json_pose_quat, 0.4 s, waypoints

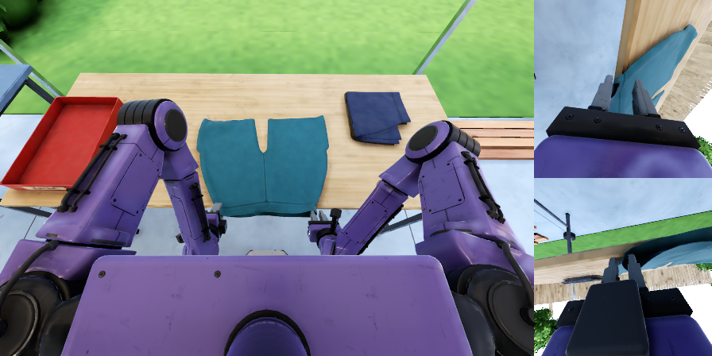R 305 -180 28, 73 0 -69, 0 100 0, 20. L 320 177 24, 73 0 -69, 69 0 73, 36. Base. Head 0 64. Camera 112 0 733, 44 0 -90, 0 -100 0
{"right": {"position": [0.305, -0.180, 0.028], "rotation": [0.395, -0.001, 0.919, -0.001], "gripper": 0.020}, "left": {"position": [0.320, 0.177, 0.024], "rotation": [0.280, 0.650, 0.649, 0.280], "gripper": 0.036}, "base": [0.000, 0.000, 0.000], "head": [-0.001, 1.120]}

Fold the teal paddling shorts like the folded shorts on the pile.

{"right": {"position": [0.277, -0.182, 0.040], "rotation": [0.280, 0.001, 0.960, -0.002], "gripper": 0.026}, "left": {"position": [0.288, 0.182, 0.037], "rotation": [0.198, 0.680, 0.678, 0.199], "gripper": 0.040}, "base": [0.000, 0.000, 0.001], "head": [0.000, 1.118]}
